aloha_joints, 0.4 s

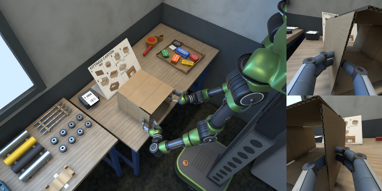R joints -24 -1 47 138 -53 -62, 499 11 102, 96 29 0, 29 -96 0, 0, tips 0 -7 145, 12 10 146, -12 8 147. L joints 41 2 52 79 -93 -30, 499 287 101, 94 -30 -17, -30 -95 2, 0, tips 0 8 145, 12 -7 145, -12 -8 146. Torso joints 782. Base. Camera 95 846 1368, 35 -46 -82, -79 -61 1
[0.716, 0.031, 0.906, 1.386, -1.624, -0.530, 0.00, 0.000, 0.008, 0.145, 0.012, -0.007, 0.145, -0.012, -0.008, 0.146, -0.420, -0.026, 0.817, 2.408, -0.931, -1.079, 0.00, 0.000, -0.007, 0.145, 0.012, 0.010, 0.146, -0.012, 0.008, 0.147, 0.782, 0.000, 0.000, 0.000]

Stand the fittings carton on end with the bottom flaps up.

[0.638, -0.135, 1.414, 1.316, -1.612, -0.040, 0.00, 0.000, -0.015, 0.132, 0.012, 0.010, 0.137, -0.012, 0.014, 0.134, -0.319, -0.232, 1.374, 1.913, -0.754, -0.379, 0.00, 0.000, 0.019, 0.129, 0.012, -0.010, 0.136, -0.012, -0.013, 0.136, 0.782, 0.000, 0.000, 0.000]
